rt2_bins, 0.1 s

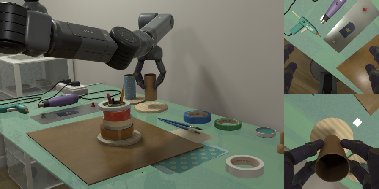R 754 -477 110, 0 0 -100, 0 100 0, 32, tips 22 -24 176, 22 28 176, -22 26 176, -22 -25 176. L 616 -32 297, 0 0 -100, 0 -100 0, 151, tips 22 88 176, 22 -88 176, -22 -88 176, -22 88 176. Camera -786 -732 457, 95 18 -24, 18 -98 -3

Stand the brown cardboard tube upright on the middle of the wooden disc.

0 128 128 124 128 128 128 225 128 128 128 128 128 128 128 128 128 128 128 128 128 128 128 128 128 128 0 128 128 128 128 128 128 128 128 128 128 128 128
